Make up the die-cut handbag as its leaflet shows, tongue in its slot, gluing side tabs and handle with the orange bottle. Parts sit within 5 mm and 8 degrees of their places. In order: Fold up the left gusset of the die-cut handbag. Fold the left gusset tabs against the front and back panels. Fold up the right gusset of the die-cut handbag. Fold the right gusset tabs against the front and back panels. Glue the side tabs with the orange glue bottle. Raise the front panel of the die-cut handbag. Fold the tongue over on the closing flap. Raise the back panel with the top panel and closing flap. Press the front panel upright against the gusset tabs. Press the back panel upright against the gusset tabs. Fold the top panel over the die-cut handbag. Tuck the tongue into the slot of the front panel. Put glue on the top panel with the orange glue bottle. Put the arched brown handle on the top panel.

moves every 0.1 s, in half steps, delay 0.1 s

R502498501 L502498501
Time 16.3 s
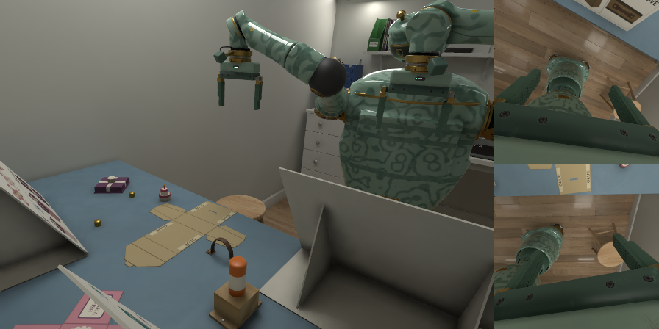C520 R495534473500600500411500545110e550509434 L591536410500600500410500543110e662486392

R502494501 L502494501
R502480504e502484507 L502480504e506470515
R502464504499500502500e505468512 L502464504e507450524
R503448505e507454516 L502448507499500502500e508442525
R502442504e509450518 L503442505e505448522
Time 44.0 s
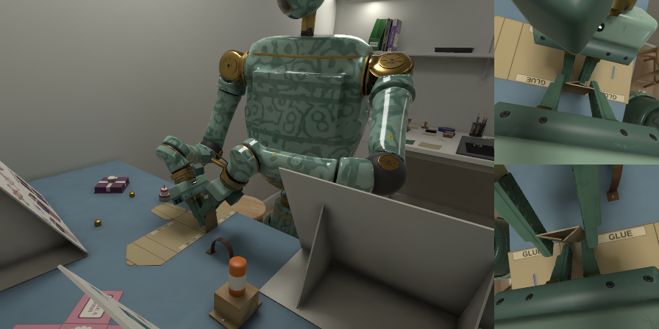C520 R476609424545584470445500416016e469582508 L476600426452582531554500584040e574554391

hold
hold
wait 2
R495498506505500507514
R490498510512500517534e489496491
R487498510517500524500e483494483
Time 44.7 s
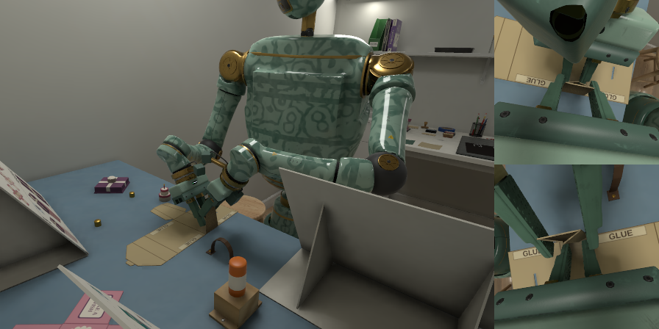C520 R476609425541587473445500416049e468582508 L476600426452582531554500584040e574554391

R480498512520500529489e474490481 L500500500500500500510
R448498529518504528500e459484500
R415496547515508523480e450480523 L500500500500500500516
R397496560515508520500e446478538 L502500501
R395496562515508520488e447474539 L507498498500500500504
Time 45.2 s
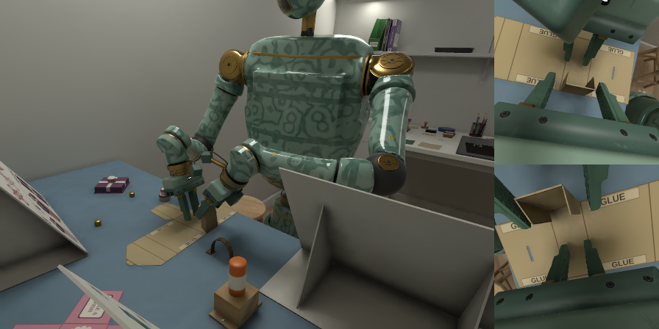C520 R463608432521597485442500418025e460579508 L476600426452582531554500584066e573554391

R395498562515510520500e453474539 L524496486
R397498560515510520487e457474537 L533494478498500499511
R397498560515510520500e461474535 L516498490493500489500
R402498557513508519500e467476530 L491500508486500479511
R436498538508506512500 L476502517482502472500
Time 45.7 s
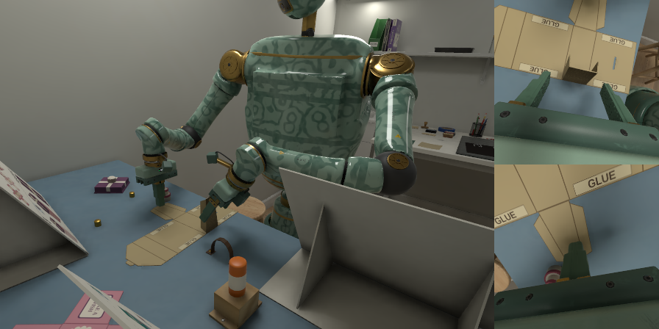C520 R435607447503600496435499424000e448572518 L480600423456585529554500584091e577552389

R475500515503502505500 L473502517481500469508
L471504520482500472500
L464510525483500476500
L451520535487500481500
L442532543490500484500
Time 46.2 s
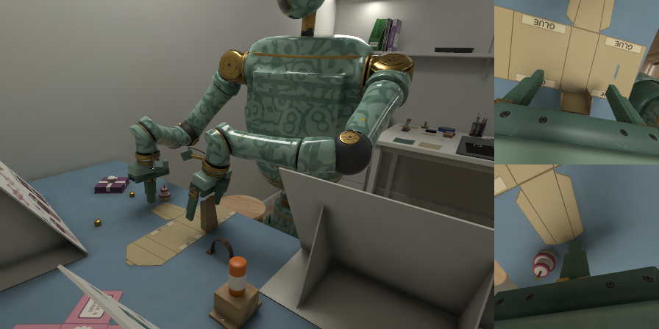C520 R430608451499600499434498425000e446570520 L472602429478597514555500584100e555544394

L447542539493500489500
L460550530495500493500
L479544516
L493534505
L502518488505500512500
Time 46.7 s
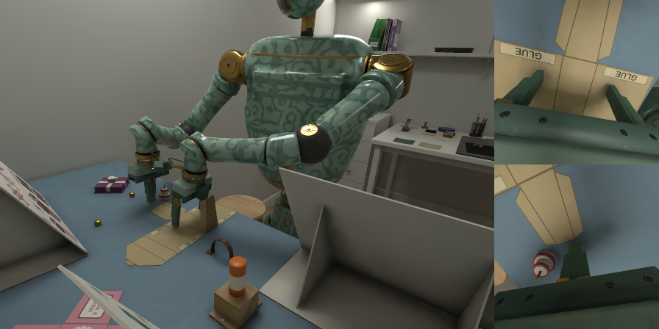C520 R429608451499600499434498425000e446570520 L462612436486599510555499584100e539545411

L506506479512500520500
L510506469515500523500
L508506468515500523500
L506506479509500515500
R500498500
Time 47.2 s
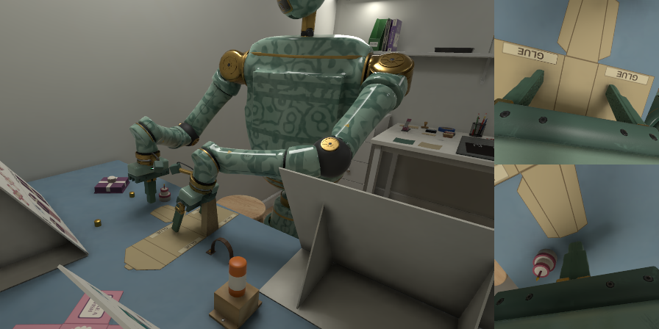C520 R430608451499600499434498425000e446570520 L463612431469593520555500584100e549550404

hold
hold
R502516504
R502532510
R502532507
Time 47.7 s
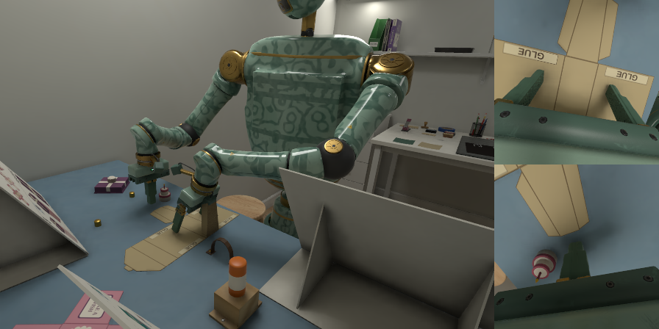C520 R430610451499600499434498425000e447571521 L463612431469593521555500584100e550551403

R500522503
hold
hold
R508504496 L503508497
R516502493 L503510497
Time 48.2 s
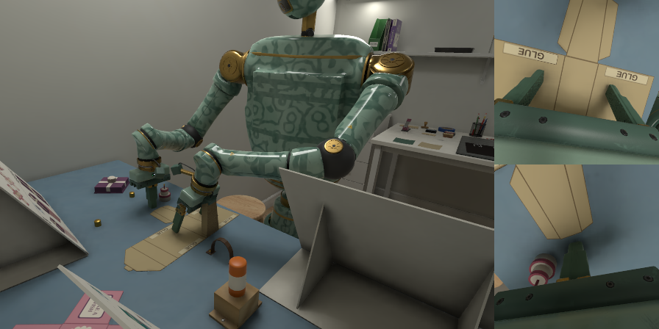C520 R430613452498600499434498425000e449572521 L463612431469593521555500584100e550551403

R523502488
R520502488 L503512497500500500500
R515502491
Re511506496
hold
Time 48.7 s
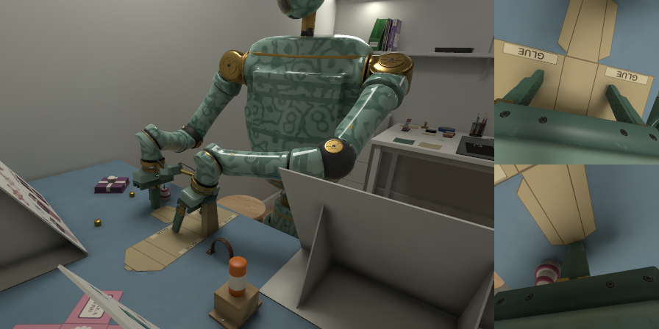C520 R432613451498600499434498425000e450573520 L463612431468593521555500584100e550551403

hold
hold
R507500495506500489500
R507496495515500481500e460476473
R505490494522500477500e440460466
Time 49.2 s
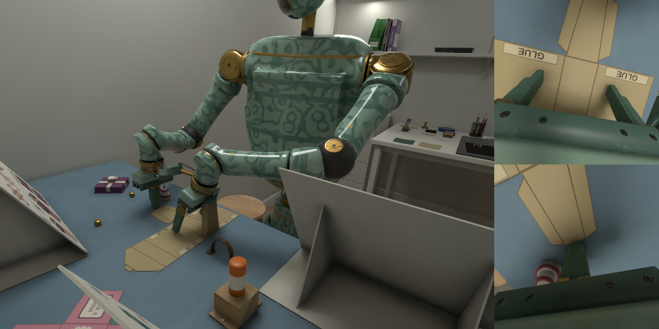C520 R433613451501600503434503425000e450573519 L463612431469593521555500584100e551551403

R504488495522498477500e438452465
R505488494515486484500e455460473
R505492494505472494500e473474486
R504496495500464497500e482482493
R504494495497464497500
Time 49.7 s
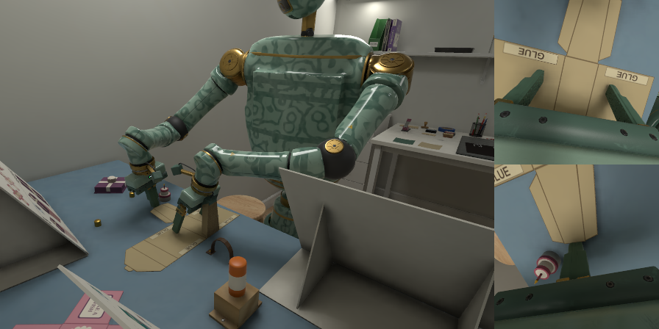C520 R433611450510598518446521418000e437563512 L463612431469593521555500584100e551551403

R507486495491480498500
R509478495485498496500
R514472493481510492500
R516468490478512489500
R521466486476512485500
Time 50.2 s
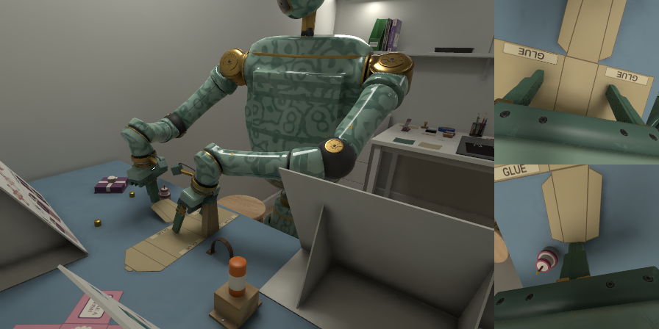C520 R434606449512599508453513413000e436561515 L463612431469593521555500584100e551550403

R523466485474512484500
R525466485472512480500
R528468482471510479500e523518526
R532472477473506476500e525522513
R540480473479504472500e524524502
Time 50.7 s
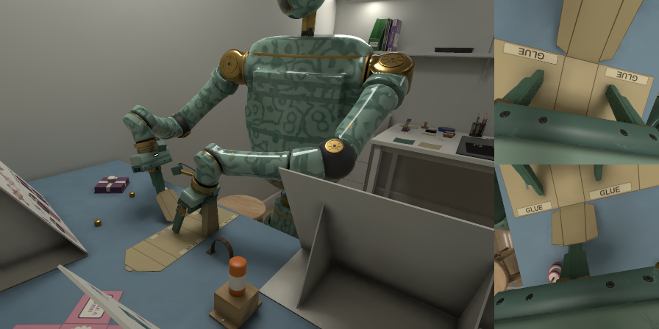C520 R441596444529594480445500416000e440564524 L463612431469593521555500584100e551551403

R548494467483502473500e529526490
R553508463485500475500e538532485
R554518462486500479500e545536483
R553528463488500483500e549538481
R548536467490500487500
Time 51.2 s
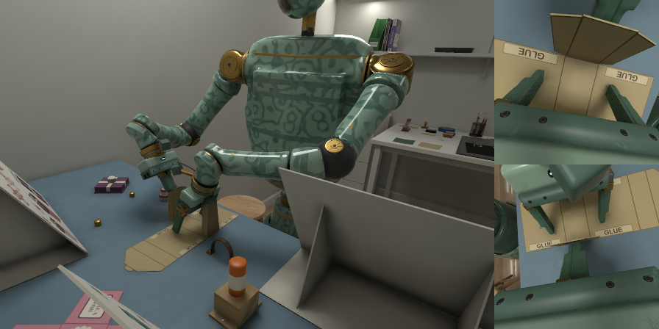C520 R454598436547583469445500417000e447571521 L463612431469593521555500584100e551550403

R543538473492500491500
R533538478
R524536483
R514530489
R511524493
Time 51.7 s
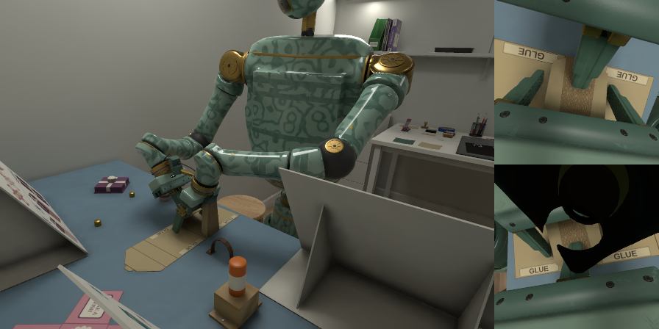C520 R463607430551579466445500416000e458578517 L463612431469593521555500584100e551551403

R505514497
hold
hold
R500502500501500498500
hold
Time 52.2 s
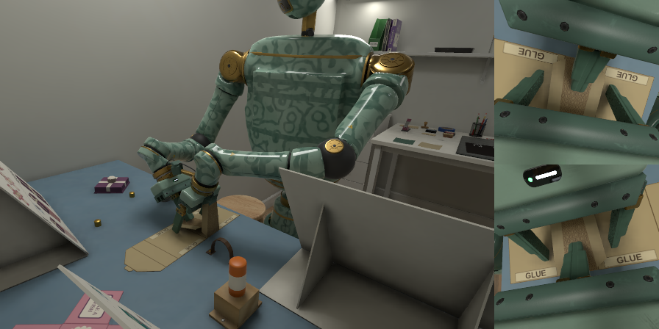C520 R464610430551579466445500416000e460578516 L463612431469593521555500584100e551551403

hold
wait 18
R500498500
R493482505e495498503
R484464510502502501500
R465454521505502507500
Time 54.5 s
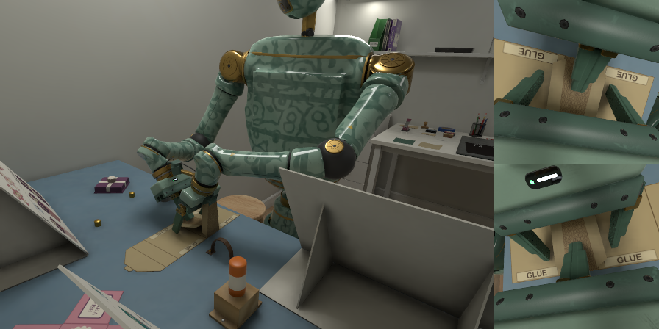C520 R463607430551579466445500417000e458578517 L463612431469593521555500584100e551551403

R451454532508500512540 L500512500498500499500
R448468535509498515540 L500514500492500488500
R455484530510500513540e465476515 L499514502483500476500
R469494519508500509534e482488506 L499516502481500469500
R491498505503500503500 L499516502482500472500
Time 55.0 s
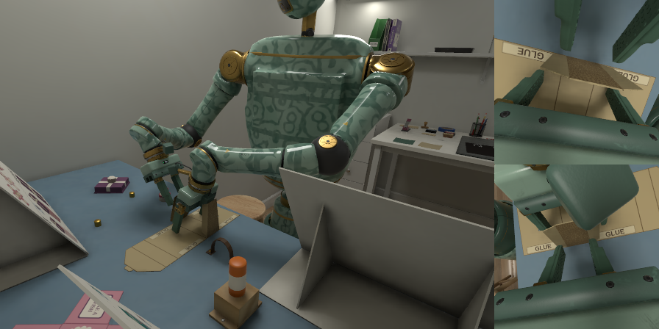C520 R453599437543586471444500417040e448571521 L463613431477596515555500584100e546548405

R516500490495500493500 L502514501488500483500
R529502480491500485500
R529502480492500488500
R521500484
R517502488 L502512501500500500500
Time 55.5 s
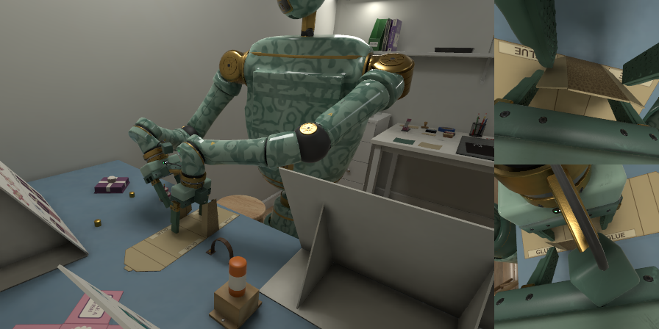C520 R455599435547582468444500417062e450573520 L463613431490599507555500584100e538544411

R514502489
R511500493
hold
hold
R500500500500500500490
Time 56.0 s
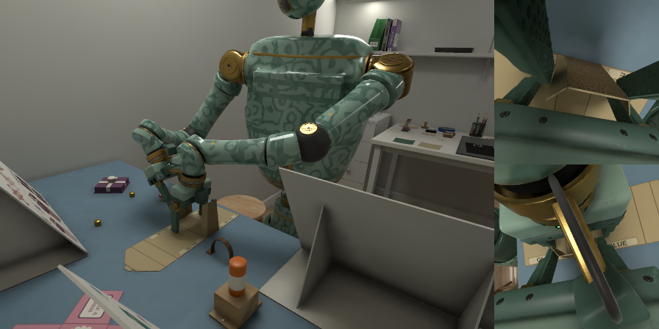C520 R458599433547582468444500417062e451574518 L463613431490599507555500584100e538544411

R500500500500500500490
R500502500500500500496
hold
R500500500500500500490 L502512501502500501500
L502512501508500512500
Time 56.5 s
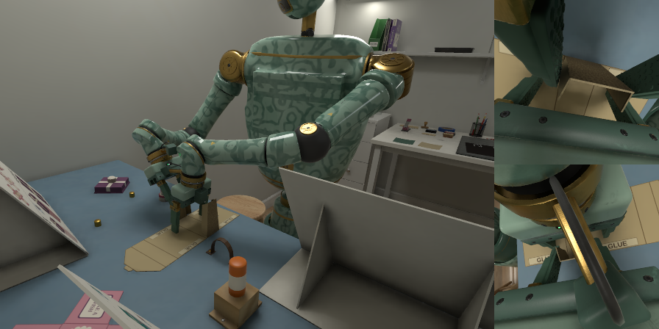C520 R458599433547582468444500417049e451574519 L463613431490599506555500584100e538544411

R500500500501500498490 L501510498517500524500
R501500498501500498490 L501510498522498531500
R504500498500500500490 L503508497520498529500
R503500500500500500490 L504510498512498517500
R500500500500500500490
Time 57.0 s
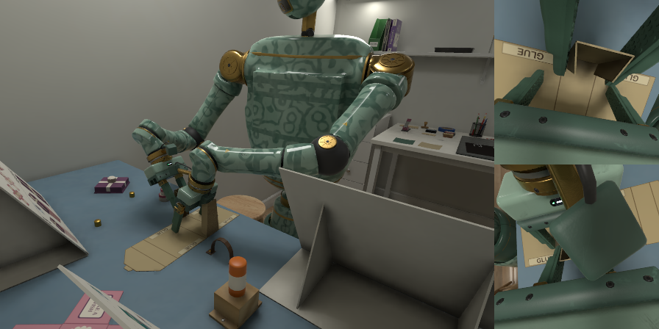C520 R458599433547582468444500417040e451574518 L463613431471594519555500583100e549550404

R500500500
hold
hold
hold
hold
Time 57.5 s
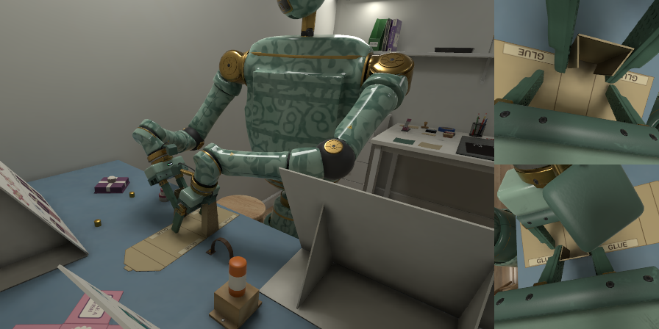C520 R458599433547582468444500417039e451574518 L463612431469593521555500583100e550551403

hold
hold
hold
hold
hold
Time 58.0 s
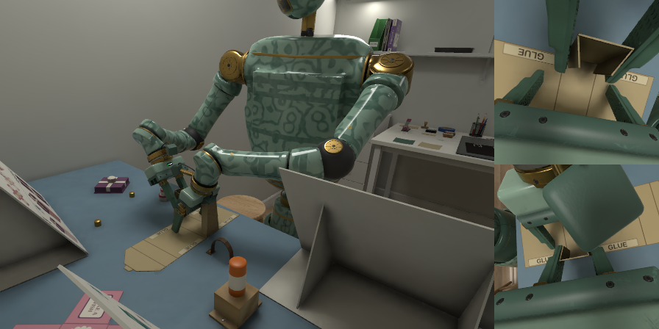C520 R458599433547582468444500417039e451574518 L463612431469593521555500583100e550551403

hold
L497500503505500507488
L491488508510500513462
L485482516514500521500
L482482516514500524500
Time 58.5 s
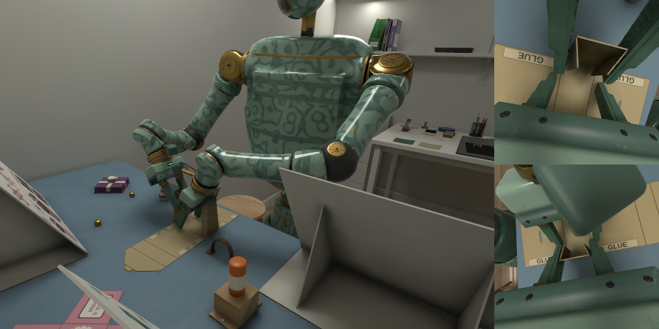C520 R459599433547582468444500417040e451574518 L461611432463590525555499583062e552552402

L488490511512500517500
hold
hold
L502500501500500500486
hold
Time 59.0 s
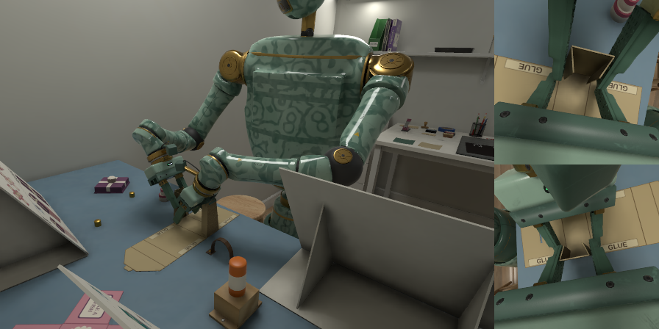C520 R458599433547582468444500417040e451574518 L459609434455584531555500583062e555555402

L500500500
L499500502
hold
hold
L500500500500500500486
